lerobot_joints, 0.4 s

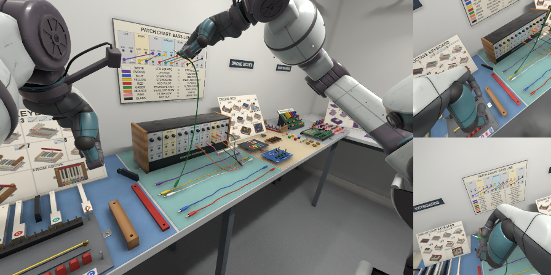R joints 152 25 -71 105 70 -87 122, 708 131 464, 30 64 -71, 91 -42 0, 0, tips 25 45 133, 27 68 135, 9 56 78. L joints 147 77 -83 111 101 -87 31, 627 384 237, -23 -14 -96, -96 17 21, 8, tips 24 -38 133, 26 -79 135, 9 -55 93. Torso joints 279. Base. Camera 226 441 450, 70 -62 -36, -64 -76 7
{"right_j1.pos": 151.7, "right_j2.pos": 25.2, "right_j3.pos": -71.4, "right_j4.pos": 105.1, "right_j5.pos": 70.5, "right_j6.pos": -87.0, "right_j7.pos": 121.7, "right_grip.pos": 0, "right_thumb_x.pos": 25.0, "right_thumb_y.pos": 44.7, "right_thumb_z.pos": 132.9, "right_index_x.pos": 27.5, "right_index_y.pos": 68.0, "right_index_z.pos": 135.2, "right_middle_x.pos": 8.8, "right_middle_y.pos": 56.0, "right_middle_z.pos": 78.4, "left_j1.pos": 146.8, "left_j2.pos": 77.2, "left_j3.pos": -83.0, "left_j4.pos": 111.2, "left_j5.pos": 100.7, "left_j6.pos": -87.1, "left_j7.pos": 31.1, "left_grip.pos": 7, "left_thumb_x.pos": 23.9, "left_thumb_y.pos": -37.8, "left_thumb_z.pos": 132.9, "left_index_x.pos": 26.1, "left_index_y.pos": -78.7, "left_index_z.pos": 135.2, "left_middle_x.pos": 8.8, "left_middle_y.pos": -54.6, "left_middle_z.pos": 92.8, "t1.pos": 279.1, "forward.pos": 0.0, "left.pos": 0.0, "turn_left.pos": 0.0}

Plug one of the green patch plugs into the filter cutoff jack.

{"right_j1.pos": 151.6, "right_j2.pos": 25.3, "right_j3.pos": -71.3, "right_j4.pos": 105.1, "right_j5.pos": 70.5, "right_j6.pos": -87.0, "right_j7.pos": 121.6, "right_grip.pos": 0, "right_thumb_x.pos": 25.7, "right_thumb_y.pos": 48.8, "right_thumb_z.pos": 131.0, "right_index_x.pos": 28.4, "right_index_y.pos": 63.1, "right_index_z.pos": 132.4, "right_middle_x.pos": 8.8, "right_middle_y.pos": 55.3, "right_middle_z.pos": 78.3, "left_j1.pos": 146.8, "left_j2.pos": 77.2, "left_j3.pos": -83.0, "left_j4.pos": 111.3, "left_j5.pos": 100.7, "left_j6.pos": -87.1, "left_j7.pos": 31.1, "left_grip.pos": 7, "left_thumb_x.pos": 23.9, "left_thumb_y.pos": -37.9, "left_thumb_z.pos": 132.9, "left_index_x.pos": 25.6, "left_index_y.pos": -79.5, "left_index_z.pos": 135.4, "left_middle_x.pos": 8.8, "left_middle_y.pos": -54.6, "left_middle_z.pos": 92.9, "t1.pos": 279.1, "forward.pos": 0.1, "left.pos": -0.1, "turn_left.pos": 0.0}
